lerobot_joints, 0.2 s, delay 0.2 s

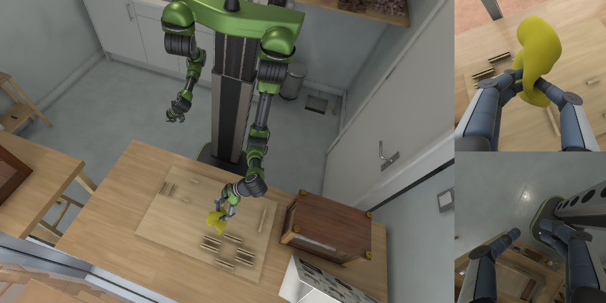R joints -10 -51 135 -40 -86 -118, 112 -296 836, -33 -13 -93, -56 83 9, 31, tips 0 -25 145, 12 24 146, -12 24 147. L joints 12 20 102 51 -109 62, 645 216 1009, 58 -16 -80, -41 -91 -11, 6, tips 0 12 144, 12 -12 146, -12 -11 146. Torso joints 646. Base. Camera 979 303 2038, -53 -14 -83, -35 94 6
{"right_j1.pos": -10.1, "right_j2.pos": -51.4, "right_j3.pos": 135.2, "right_j4.pos": -39.6, "right_j5.pos": -85.7, "right_j6.pos": -118.2, "right_grip.pos": 25, "right_thumb_x.pos": 0.0, "right_thumb_y.pos": -24.7, "right_thumb_z.pos": 145.1, "right_index_x.pos": 11.5, "right_index_y.pos": 23.6, "right_index_z.pos": 146.3, "right_middle_x.pos": -11.5, "right_middle_y.pos": 23.6, "right_middle_z.pos": 146.5, "left_j1.pos": 11.7, "left_j2.pos": 19.6, "left_j3.pos": 102.1, "left_j4.pos": 50.6, "left_j5.pos": -109.1, "left_j6.pos": 61.8, "left_grip.pos": 5, "left_thumb_x.pos": 0.0, "left_thumb_y.pos": 11.9, "left_thumb_z.pos": 144.4, "left_index_x.pos": 11.5, "left_index_y.pos": -12.4, "left_index_z.pos": 145.8, "left_middle_x.pos": -11.5, "left_middle_y.pos": -10.7, "left_middle_z.pos": 145.5, "t1.pos": 646.3, "forward.pos": 0.0, "left.pos": 0.0, "turn_left.pos": 0.0}

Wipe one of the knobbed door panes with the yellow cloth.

{"right_j1.pos": -10.1, "right_j2.pos": -51.4, "right_j3.pos": 135.2, "right_j4.pos": -39.6, "right_j5.pos": -85.7, "right_j6.pos": -118.3, "right_grip.pos": 25, "right_thumb_x.pos": 0.0, "right_thumb_y.pos": -24.9, "right_thumb_z.pos": 145.2, "right_index_x.pos": 11.5, "right_index_y.pos": 23.3, "right_index_z.pos": 146.3, "right_middle_x.pos": -11.5, "right_middle_y.pos": 23.4, "right_middle_z.pos": 146.4, "left_j1.pos": 18.2, "left_j2.pos": 18.3, "left_j3.pos": 103.8, "left_j4.pos": 53.0, "left_j5.pos": -110.4, "left_j6.pos": 50.0, "left_grip.pos": 0, "left_thumb_x.pos": 0.0, "left_thumb_y.pos": -14.7, "left_thumb_z.pos": 129.3, "left_index_x.pos": 11.5, "left_index_y.pos": 8.3, "left_index_z.pos": 136.1, "left_middle_x.pos": -11.5, "left_middle_y.pos": 9.5, "left_middle_z.pos": 135.8, "t1.pos": 646.3, "forward.pos": 0.0, "left.pos": 0.0, "turn_left.pos": 0.0}
